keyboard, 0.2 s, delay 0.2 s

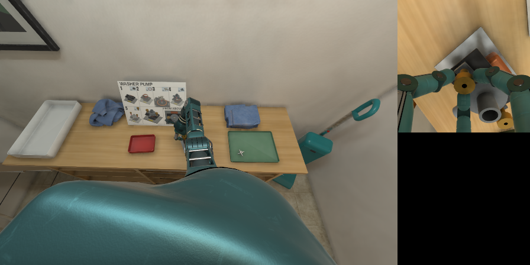R -86 782 424, 0 100 0, 78 0 63, 27, tips 0 -22 151, 20 11 152, -18 11 151. Base. Camera 885, 0 87 50, 100 0 0

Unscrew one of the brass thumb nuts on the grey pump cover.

> r3 z9 thumb 0 -1 0 index 1 1 0 middle -1 1 1
